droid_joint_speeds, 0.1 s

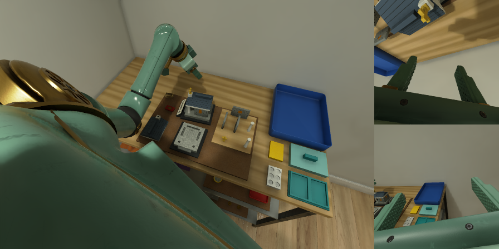R joints -20 46 59 112 -80 79 -76, 357 -467 475, 79 61 -7, 61 -79 9, 110. L joints 22 26 18 95 68 -108 3, 518 451 224, 56 -9 -82, 29 95 9, 64. Torso joints 462. Base. Head 46 55. Camera 81 51 669, 40 41 -82, 71 -70 0

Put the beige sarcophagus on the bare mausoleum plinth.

[0.00, 0.00, -0.01, 0.00, 0.00, 0.00, -0.01, 0.00, -0.16, -0.06, 0.23, -0.35, -0.68, 0.39, 0.50, 0.42, 0.003, 0.000, 0.000, 0.00, 0.00, 0.00]
